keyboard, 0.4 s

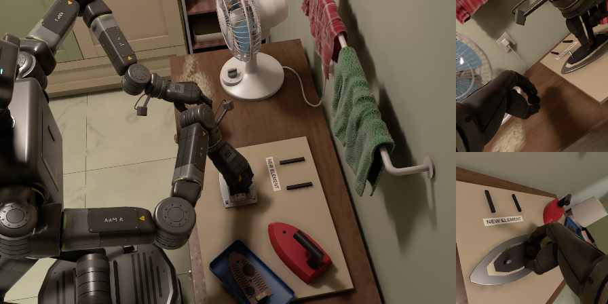R -58 1293 826, 0 100 0, 77 -1 -64, 38, tips 14 21 124, 24 73 125, 6 73 125, -10 41 61, -22 40 55. L -164 1271 1038, 37 93 -1, -93 37 4, 20, tips 15 -29 124, 23 -62 126, 6 -65 126, -10 -41 64, -21 -39 58. Camera 1343, -5 82 58, 100 6 0

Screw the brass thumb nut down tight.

R> r1 s2 q8 x9 thumb 0 5 1 index 0 -6 1 middle 0 -5 1 ring 0 -1 3 little 0 -1 3 L> x3
